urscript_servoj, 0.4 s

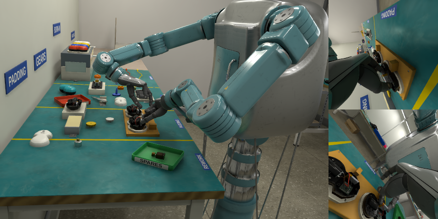R joints 70 28 -81 67 118 -109 -138, 385 -164 81, -27 29 -92, -95 6 30, 7, tips 15 41 123, 21 83 126, 6 45 63. L joints 48 16 -92 112 -6 -58 -5, 385 -88 48, 77 -2 -64, 7 100 5, 16, tips 14 -25 124, 15 -68 125, 7 -45 63. Torso joints 323. Base. Camera 528 940 431, -20 -93 -31, -98 18 9
servoj([1.2254, 0.4945, -1.4136, 1.1617, 2.0588, -1.8999, -2.4078]) # right
rq_move(235) # right
set_thumb([0.015, 0.041, 0.123]) # right
set_index([0.021, 0.083, 0.126]) # right
set_middle([0.006, 0.045, 0.063]) # right
servoj([0.8386, 0.2833, -1.6009, 1.9461, -0.1068, -1.0057, -0.0806]) # left
rq_move(212) # left
set_thumb([0.014, -0.025, 0.124]) # left
set_index([0.015, -0.068, 0.125]) # left
set_middle([0.007, -0.045, 0.063]) # left
set_torso([0.323])
set_base([0.000, 0.000, 0.0000])

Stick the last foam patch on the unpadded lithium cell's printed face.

rq_move(236) # right
servoj([0.8383, 0.2835, -1.6007, 1.9472, -0.1072, -1.0065, -0.0809]) # left
rq_move(252) # left
set_thumb([0.016, -0.038, 0.122]) # left
set_index([0.017, -0.056, 0.123]) # left
set_base([0.000, 0.000, 0.0001])
